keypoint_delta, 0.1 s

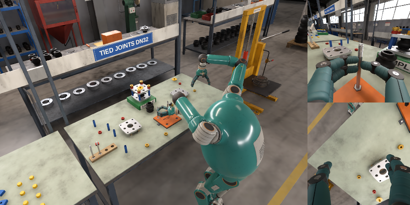R 359 899 1541, 1 100 0, -100 1 -6, 126, tips 0 -75 146, 12 74 147, -12 74 147. L -24 1022 1347, -99 7 12, 12 -2 99, 3, tips 0 12 129, 12 -8 130, -12 -8 130. Base. Camera 1111, -3 57 82, 100 5 0

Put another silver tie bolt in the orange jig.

R500500500i500500500m500500500 L500501500500501505499501496t500503500i500497500m500497500 B500500500
